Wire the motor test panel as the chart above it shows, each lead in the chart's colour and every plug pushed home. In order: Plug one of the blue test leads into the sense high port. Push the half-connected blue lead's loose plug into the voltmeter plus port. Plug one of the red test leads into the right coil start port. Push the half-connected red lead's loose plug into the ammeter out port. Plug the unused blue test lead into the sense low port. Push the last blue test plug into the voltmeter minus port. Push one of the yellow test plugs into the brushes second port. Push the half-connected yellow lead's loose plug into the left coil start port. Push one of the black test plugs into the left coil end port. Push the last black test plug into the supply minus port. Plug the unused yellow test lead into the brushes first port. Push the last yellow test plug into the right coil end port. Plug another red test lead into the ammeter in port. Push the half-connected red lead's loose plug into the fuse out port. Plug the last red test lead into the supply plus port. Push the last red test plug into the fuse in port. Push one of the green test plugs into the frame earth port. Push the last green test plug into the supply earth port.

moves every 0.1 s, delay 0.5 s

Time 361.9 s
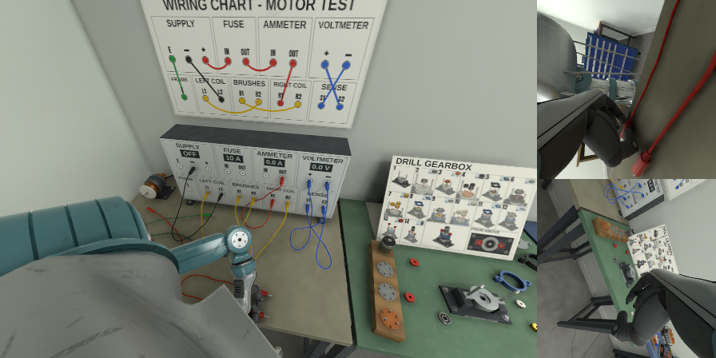C540 R626615222540592503494500600011t518528606i517566608m506543574e567603153 L494656294551585486526500597002t517466605i518442606m507457572e420601291 E546540

L496468509500495499500t500496498i500504498m500500497e490492501
L495467518500489500500m500500497e490492500
L498470528499481501500t501495497i501505497e491494499
L501474536499474501500t501494497i501506497m500499498e493496497
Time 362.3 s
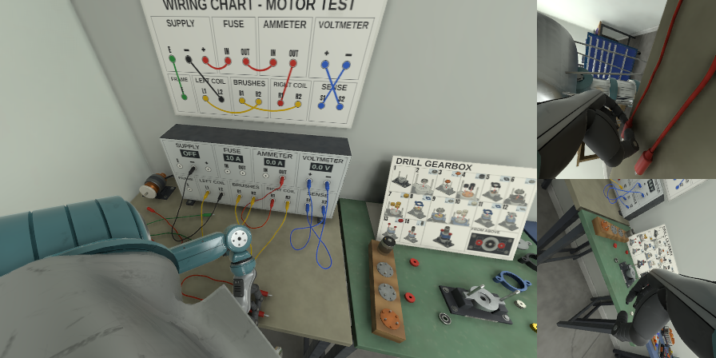C540 R626615222540592503494500600011t518528606i517566608m506543574e567603153 L494653295551585486526500597001t518466606i519442607m507457568e419600291 E546540

L503477542500470500500t501493496i501507496e496499496
L503478544500469500500t501491496i502508496m500499499e499501496
L503479544500468501500i502509495e502503497
L503479545500468501500i502508496
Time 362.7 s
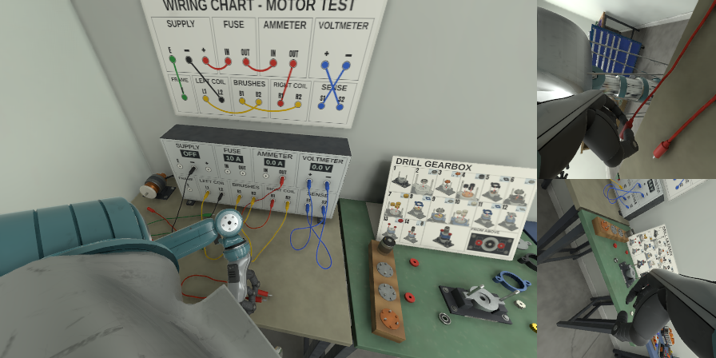C540 R626615222540592503494500600011t518528606i517566608m506543574e567603153 L493639302552585495510500599001t518466606i519443608m507457564e415597292 E546540

L504479545500468500500t501493497i501507496
L504478544500469500500t500494497
L503478544500469501500t500495498i500505497
L503478545500468501500t500496499i500504498
